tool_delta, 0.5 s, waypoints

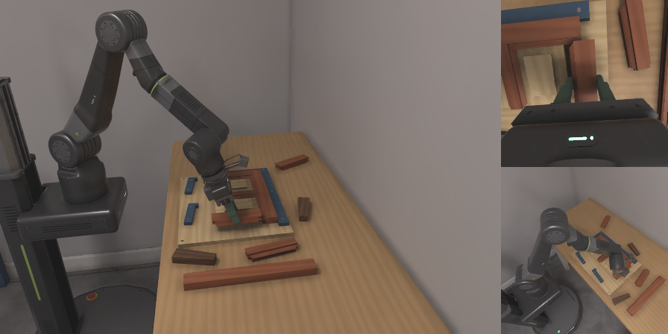R -63 600 967, 34 94 4, 14 0 -99, 44. Base. Camera 655, -1 43 91, 100 3 0

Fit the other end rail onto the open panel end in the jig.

R493499523500500500486 B500500500
